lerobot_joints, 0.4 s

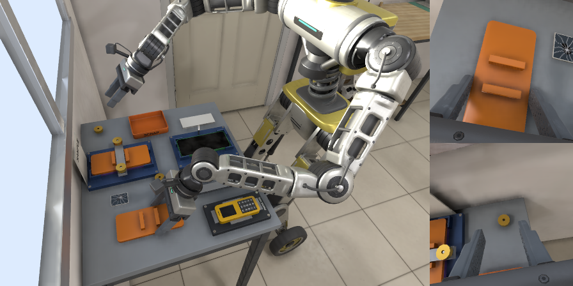R joints 76 39 -89 88 -141 58 66, 634 -201 125, 70 -3 -71, -4 -100 0, 45. L joints 36 23 -37 81 -156 67 24, 604 188 17, 57 -7 -82, -11 -99 0, 75. Torso joints 418. Base. Camera 643 547 650, -32 -62 -72, -91 41 6
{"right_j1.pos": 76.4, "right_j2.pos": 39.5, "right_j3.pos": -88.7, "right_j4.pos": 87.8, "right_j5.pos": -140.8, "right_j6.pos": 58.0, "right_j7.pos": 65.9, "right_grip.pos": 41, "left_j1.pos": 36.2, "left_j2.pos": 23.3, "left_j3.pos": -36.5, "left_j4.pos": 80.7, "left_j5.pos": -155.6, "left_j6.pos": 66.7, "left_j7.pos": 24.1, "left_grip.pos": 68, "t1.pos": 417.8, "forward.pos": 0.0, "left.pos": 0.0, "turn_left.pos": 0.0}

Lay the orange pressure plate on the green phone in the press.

{"right_j1.pos": 76.4, "right_j2.pos": 39.5, "right_j3.pos": -88.7, "right_j4.pos": 87.9, "right_j5.pos": -140.9, "right_j6.pos": 58.0, "right_j7.pos": 66.0, "right_grip.pos": 41, "left_j1.pos": 37.3, "left_j2.pos": 24.0, "left_j3.pos": -36.1, "left_j4.pos": 83.2, "left_j5.pos": -154.8, "left_j6.pos": 69.7, "left_j7.pos": 24.4, "left_grip.pos": 59, "t1.pos": 417.8, "forward.pos": 0.0, "left.pos": 0.0, "turn_left.pos": 0.0}
